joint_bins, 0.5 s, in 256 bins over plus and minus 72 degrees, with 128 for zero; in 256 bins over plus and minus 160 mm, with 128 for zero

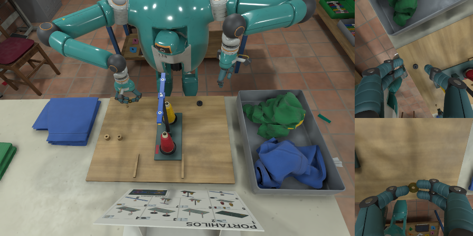R joints 88 70 -81 127 -95 79 -15, 369 -203 895, 2 -4 -100, 3 -100 4, 13, tips 0 -18 130, 12 13 130, -12 13 131. L joints 91 81 -60 125 -75 95 40, 371 237 1038, 0 0 -100, 90 -45 0, 43, tips 0 31 145, 12 -30 147, -12 -30 146. Torso joints 468. Base. Camera 960 103 1622, -56 -8 -83, -4 100 -6

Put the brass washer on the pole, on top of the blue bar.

148 113 140 113 151 146 131 0 128 128 128 128 128 128 128 128 128 128 128 128 128 128 128 128 89 128 128 128 128 128 128 128 128 128 128 128 128 128
